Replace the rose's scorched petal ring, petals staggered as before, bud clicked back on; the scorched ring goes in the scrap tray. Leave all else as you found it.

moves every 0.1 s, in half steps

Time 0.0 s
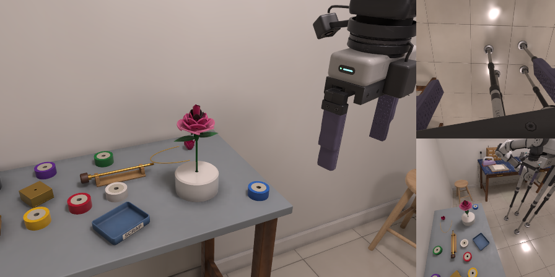C527 R549555350500600501577500563110e615531403

hold
B503500500
B511501500
B523503500
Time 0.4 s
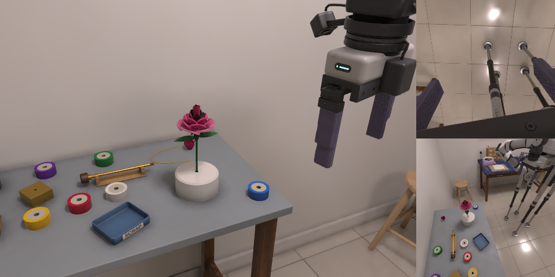C527 R548555352499600501577500563110e614531404

B534505500
B544506500
B552506500
B558507500
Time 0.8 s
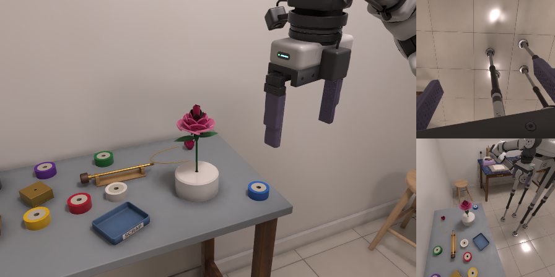C527 R533555366500600501577500563110e601531416

B563507500
B566508500
B567508500
B565508500
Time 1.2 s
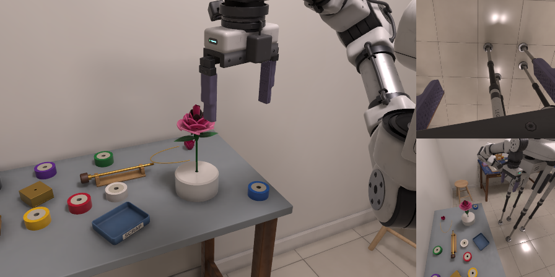C527 R512555386500600501577500563110e581531436

B561508500
B556507500
B549506500
B540505500
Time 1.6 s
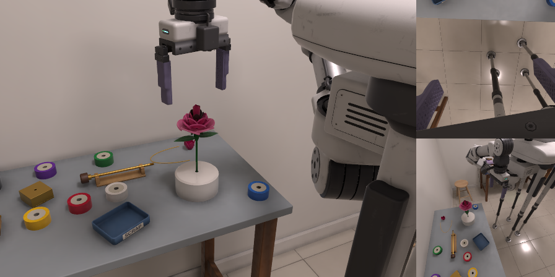C527 R495555402500600500577500563110e563531453

B530504500
B520502500
hold
hold
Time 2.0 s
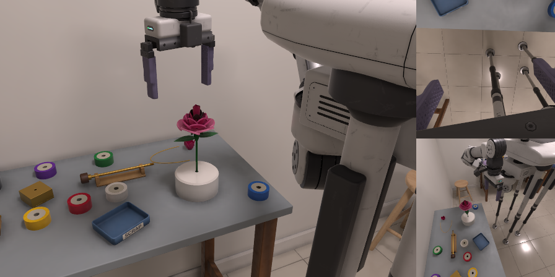C527 R490555408500600500577500563110e556531460

hold
hold
hold
hold
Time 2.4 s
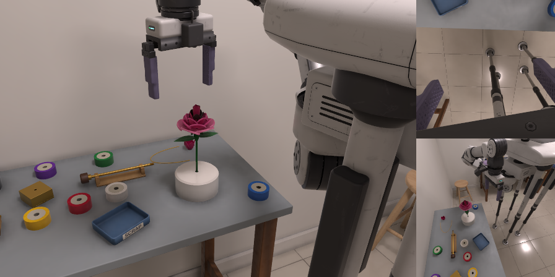C527 R491555407500600501577500563110e556531460

hold
R504506516500498500460
R505514537497498499460
R508524561497498499460
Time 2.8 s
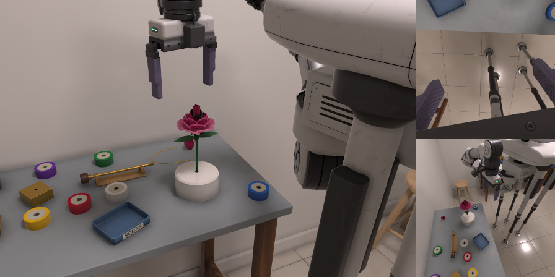C527 R491557412500600499577500564101e558534461

R511532579500496500460e549538516
R515536591500494500460e568526504
R517536596500494500460e577516495
R516538599503494501470e566520494
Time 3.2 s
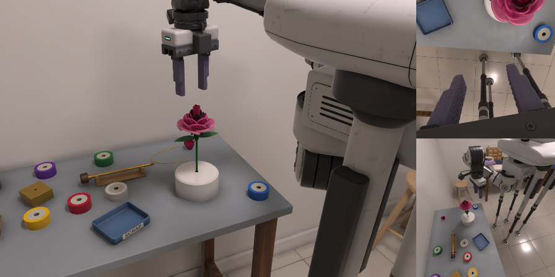C527 R494565432500600499574500567043e571540463

R513538598503494501500e559512491
R512536594500494500500e548512493
R513534587500494500500e540500487
R511526569e531502491
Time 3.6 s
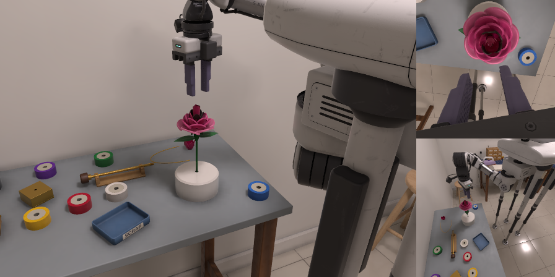C527 R497572451500600499571501570035e582543461

R507518548503498501500e516506496
R504510526
R501506515
hold
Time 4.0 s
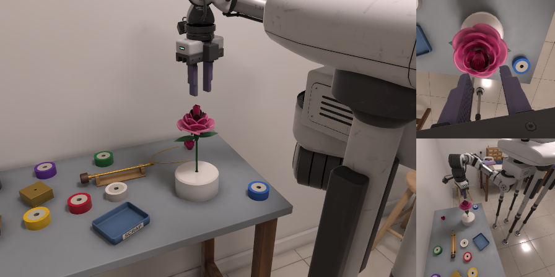C527 R498574457500600500571500571035e584544461

R499500503
hold
hold
hold
R492510495
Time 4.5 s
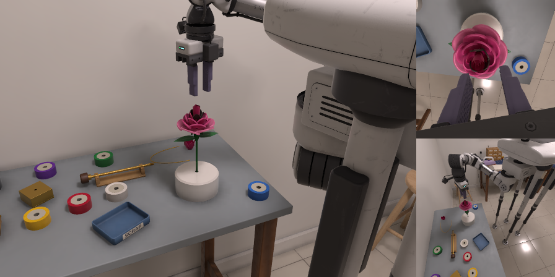C527 R497574457500600500571500571035e584544461

R486522490
R486536490
R492544495
R497538499
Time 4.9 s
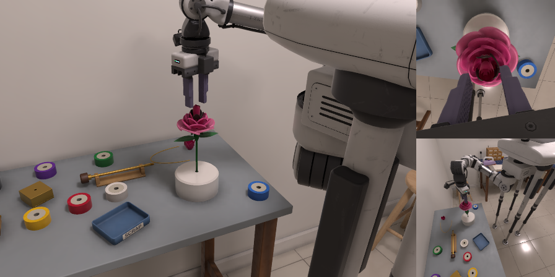C527 R495582455500600500571500571035e582547462

R500528500
hold
R500504500
hold
R500500500500500500477
hold
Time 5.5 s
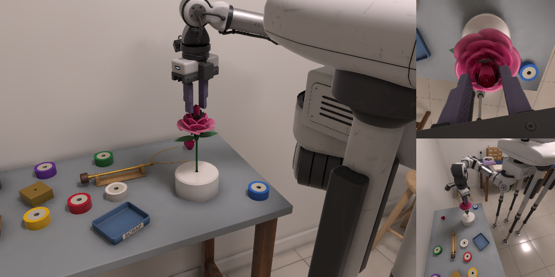C527 R495585455500600500571500571035e583549463

hold
hold
hold
hold
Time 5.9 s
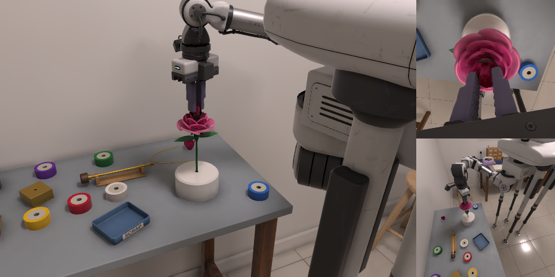C527 R495585455500600500571500571016e583549463

hold
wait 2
R500496500
R500490500
R500482500
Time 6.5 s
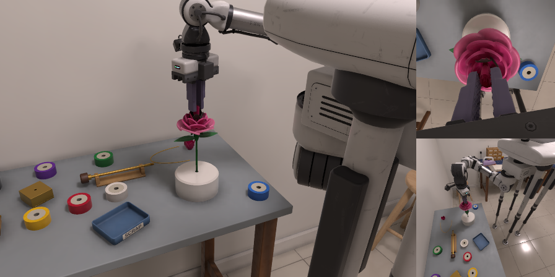C527 R495584455500600500571500571014e583549463

R500476500
R500468500
R500464500
R500468500
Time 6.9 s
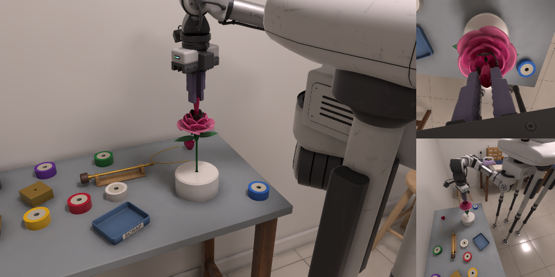C527 R495578455499600500571500571014e582546462

R500474500
R500484500
hold
R500500500
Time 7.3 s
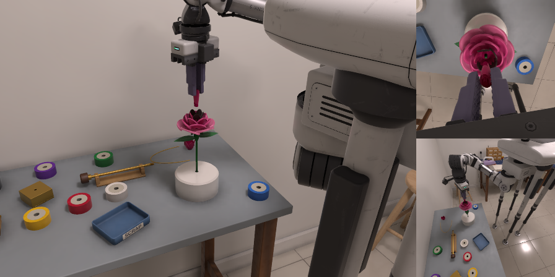C527 R495574455500600500571500571014e581544462

hold
R501500502
R502496516
R507492536e503496497
R518496559
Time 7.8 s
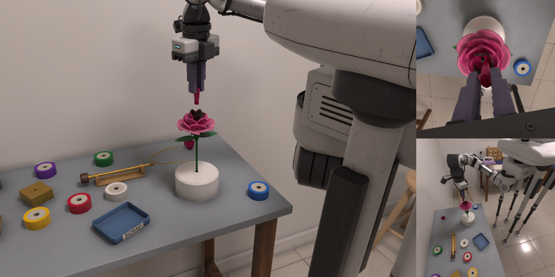C527 R495573459500600500571500571014e582544462

R530510574e525514497
R539538575e540506487
R544562565e546516487
R542580555e543538495
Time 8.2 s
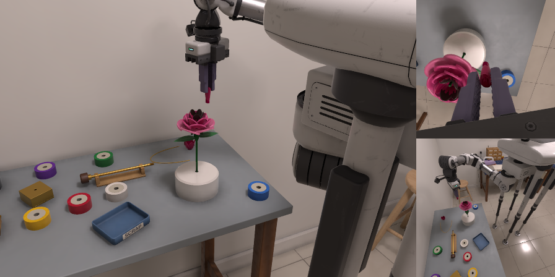C527 R503580474500600500571501571014e589547460

R535590547e534550500
R529594543e528548500
R525596538e524552502
R522598535
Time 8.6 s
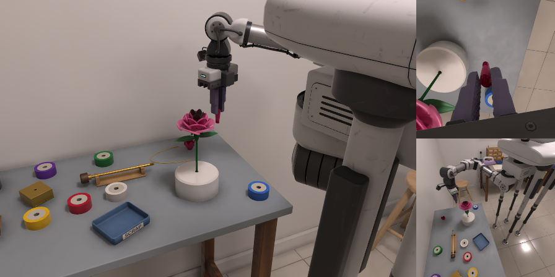C527 R510600484500600500571501571014e596558460

R517598534
R515600535
R512598532
R508592527
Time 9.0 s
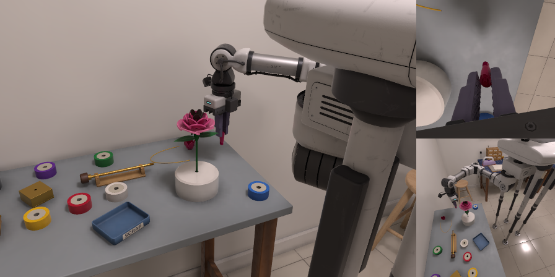C527 R513622491499600500571501571014e598569460

R505582519
R502562510
R501540504502498499500
R500526500
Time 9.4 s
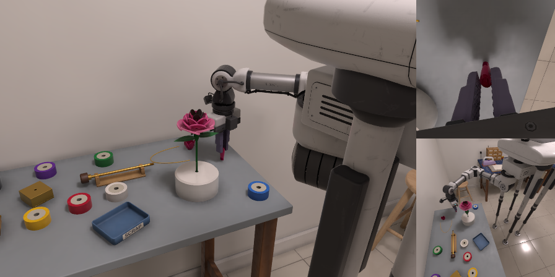C527 R514636494500600500570500571014e598576461

R500518500500500500500
hold
hold
R499510498
